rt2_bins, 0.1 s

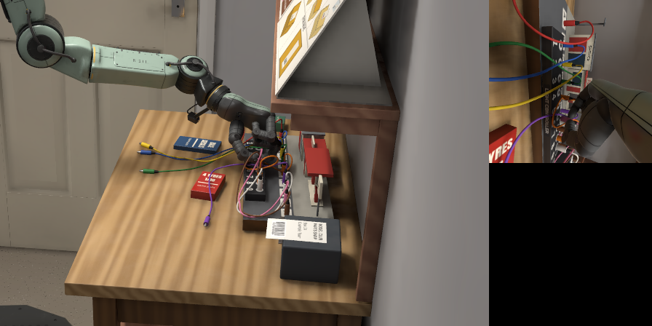R 663 -96 76, 16 -80 -58, 98 20 0, 0, tips 22 41 129, 25 64 131, 8 54 76, -14 51 68. Camera 402 -1720 866, 12 89 -44, 99 -11 5

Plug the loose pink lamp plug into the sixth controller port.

0 128 128 128 128 128 128 255 128 128 128 128 128 128 128 128 128 128 128 128
